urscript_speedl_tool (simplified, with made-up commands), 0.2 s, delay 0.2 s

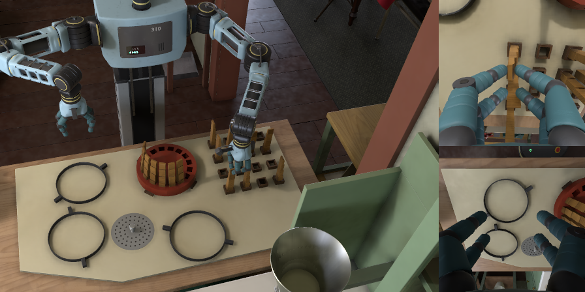R -381 1316 1185, 0 100 0, 96 0 28, 65, tips 19 -40 131, 19 40 131, -19 41 131, -19 -40 131. L 168 1438 1140, 0 100 0, -32 0 95, 8, tips 19 11 131, 19 -13 131, -19 -13 131, -19 13 131. Base. Camera 2455, 5 76 65, 100 -7 0

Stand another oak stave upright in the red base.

right: speedl(in_tool([0.000, 0.000, 0.000, 0.00, 0.00, 0.00]), a=5)
right: rq_move(109)
right: set_thumb([0.000, 0.000, 0.000])
right: set_index([0.000, 0.000, 0.000])
right: set_middle([0.000, 0.000, 0.000])
right: set_ring([0.000, 0.000, 0.000])
left: speedl(in_tool([0.000, 0.000, 0.000, 0.00, 0.00, 0.00]), a=5)
left: rq_move(244)
left: set_thumb([0.000, 0.012, 0.001])
left: set_index([0.000, -0.011, 0.001])
left: set_middle([0.000, 0.014, 0.000])
left: set_ring([0.000, -0.015, 0.000])
set_base([0.000, 0.000, 0.00])
